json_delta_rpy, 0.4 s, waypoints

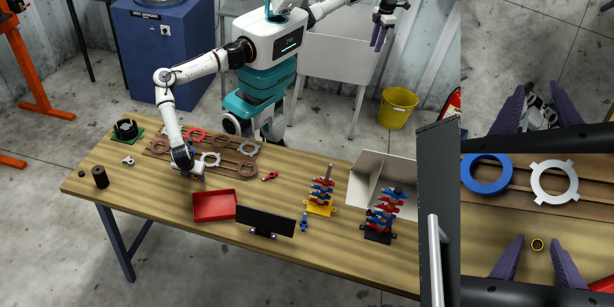R 156 -572 21, -19 37 -91, 90 44 -1, 47. L 361 399 339, 0 0 -100, 79 -61 0, 45. Base. Camera 995 -1209 1186, -50 51 -70, 71 71 0

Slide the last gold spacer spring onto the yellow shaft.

{"right": {"position": {"x": -0.1, "y": -0.1, "z": -1.7}, "rotation": {"roll": 0.1, "pitch": 0.1, "yaw": 0.0}, "grip": 0.04}, "left": {"position": {"x": 0.0, "y": 0.4, "z": -0.3}}}
